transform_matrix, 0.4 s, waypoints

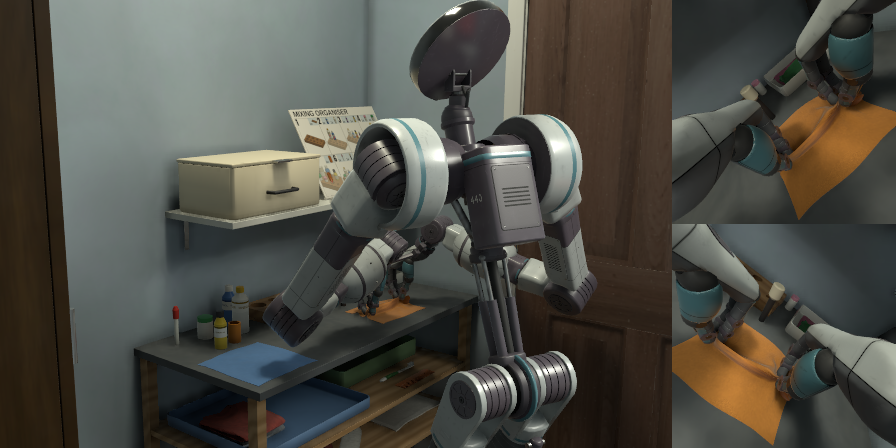R 673 -242 40, 0 -1 -100, 90 44 0, 0, tips 24 53 153, 30 74 153, 6 63 155. L 624 -100 27, 0 0 -100, -100 -9 0, 0, tips 21 -49 154, 30 -66 156, 6 -65 155. Base. Camera -1296 1068 718, 86 -47 -19, -48 -88 0
right matrix: -0.437 0.899 0.004 0.673 0.899 0.437 -0.006 -0.242 -0.007 0.001 -1.000 0.040; gripper: 0.000; thumb: 0.024 0.053 0.153; index: 0.030 0.074 0.153; middle: 0.006 0.063 0.155
left matrix: 0.092 -0.996 0.001 0.624 -0.996 -0.092 0.003 -0.100 -0.003 -0.001 -1.000 0.027; gripper: 0.000; thumb: 0.021 -0.049 0.154; index: 0.030 -0.066 0.156; middle: 0.006 -0.065 0.155
base: 0.000 0.000 0.000

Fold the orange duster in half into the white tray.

right matrix: -0.437 0.899 0.004 0.673 0.899 0.437 -0.006 -0.242 -0.008 0.001 -1.000 0.040; thumb: 0.023 0.065 0.148; index: 0.030 0.070 0.152; middle: 0.007 0.057 0.152
left matrix: 0.092 -0.996 0.000 0.624 -0.996 -0.092 0.004 -0.099 -0.004 0.000 -1.000 0.035; thumb: 0.023 -0.067 0.149; index: 0.029 -0.052 0.151; middle: 0.006 -0.059 0.152
